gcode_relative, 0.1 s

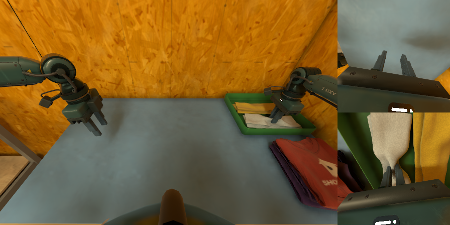R 559 -463 833, 0 2 -100, 100 0 0, 10. L 419 243 914, 1 -14 -99, 100 -1 1, 39. Base. Camera 114 2 1245, 76 2 -65, 2 -100 0

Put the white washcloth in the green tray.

T1 G91 G1 X0.0 Y0.1 Z0.5 A0.0 B0.0 C0.0 S5.1
